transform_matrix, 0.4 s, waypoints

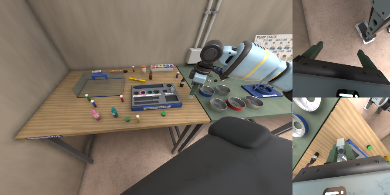R 425 -449 916, 0 1 -100, -53 85 1, 23. L 1 290 350, 33 -2 -94, -63 -75 -21, 110. Base. Camera 200 -39 1270, 62 -33 -71, -48 -88 0
right matrix: -0.845 -0.534 0.002 0.425 -0.534 0.845 0.007 -0.449 -0.005 0.005 -1.000 0.916; gripper: 0.023
left matrix: 0.702 -0.629 0.333 0.001 -0.661 -0.750 -0.021 0.290 0.264 -0.205 -0.943 0.350; gripper: 0.110
base: 0.000 0.000 0.000

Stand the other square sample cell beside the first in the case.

right matrix: -0.486 -0.874 0.000 0.536 -0.874 0.486 0.000 -0.389 0.000 0.000 -1.000 0.933; gripper: 0.020
left matrix: 0.702 -0.629 0.334 0.001 -0.661 -0.750 -0.022 0.290 0.264 -0.205 -0.942 0.350
